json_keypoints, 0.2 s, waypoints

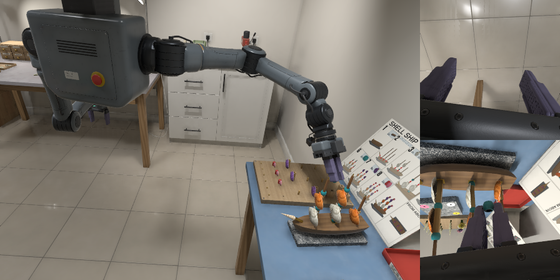R -28 -838 933, -50 -40 -77, 63 -78 0, 14. L 415 369 710, 0 0 -100, 0 100 0, 94. Base. Camera -758 -571 1430, 84 18 -51, 25 -97 6
{"right": {"points": [32.3, -789.2, 1025.5, -38.4, -824.3, 933.5, -16.7, -850.9, 933.4]}, "left": {"points": [415.0, 369.6, 830.1, 415.1, 426.5, 710.1, 415.1, 312.5, 710.2]}, "base": [0.0, 0.0, 0.000]}

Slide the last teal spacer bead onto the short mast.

{"right": {"points": [-2.2, -871.3, 1055.5, -77.2, -891.7, 963.5, -69.4, -910.1, 963.4]}, "left": {"points": [415.0, 369.5, 831.0, 415.0, 426.5, 711.0, 415.0, 312.5, 711.0]}, "base": [-0.1, 0.5, 0.000]}
